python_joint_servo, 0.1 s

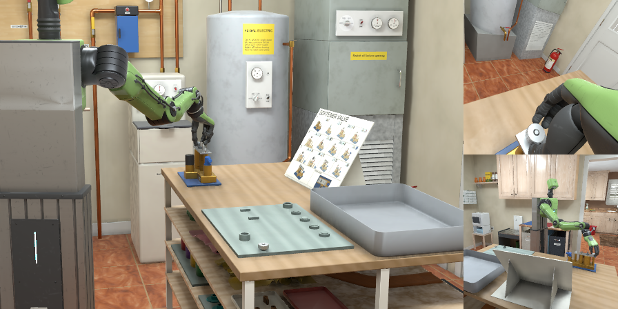R joints 54 19 45 -64 33, 731 -386 954, 10 12 -99, 75 -67 0, 29, tips 13 24 124, 25 66 125, 7 69 125, -10 40 59. Torso joints 743. Base. Camera -1937 -569 1401, 98 2 -18, 2 -100 0
arm.servo_j([0.947, 0.329, 0.783, -1.122, 0.575])
arm.gripper.move(0.029)
arm.move_thumb(0.013, 0.024, 0.124)
arm.move_index(0.025, 0.066, 0.125)
arm.move_middle(0.007, 0.069, 0.125)
arm.move_ring(-0.010, 0.040, 0.059)
torso.move(0.743)
base.move(0.000, 0.000, 0.000)

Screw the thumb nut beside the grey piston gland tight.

arm.servo_j([0.948, 0.328, 0.781, -1.121, 0.575])
arm.gripper.move(0.036)
arm.move_thumb(0.014, 0.021, 0.124)
arm.move_index(0.024, 0.073, 0.125)
arm.move_middle(0.007, 0.073, 0.125)
arm.move_ring(-0.010, 0.040, 0.064)
